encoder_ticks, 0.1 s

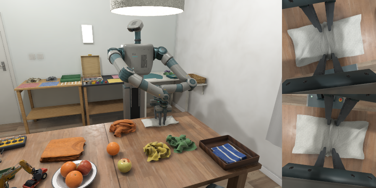R joints 78 -1 -118 78 91 -61 -97, 522 83 15, -12 1 -99, 6 100 0, 25. L joints 47 30 -90 123 39 -91 88, 402 90 15, 13 -1 -99, -6 -100 0, 24. Torso joints 786. Base. Camera 1727 -461 712, -91 27 -32, 28 96 0
2932,2039,700,2930,3081,1359,940,25,2580,2395,1026,3442,2496,1009,3047,24,786,0,0,2048

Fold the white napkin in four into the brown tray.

2929,2038,699,2926,3081,1359,938,15,2578,2396,1025,3440,2495,1013,3045,14,785,0,0,2048
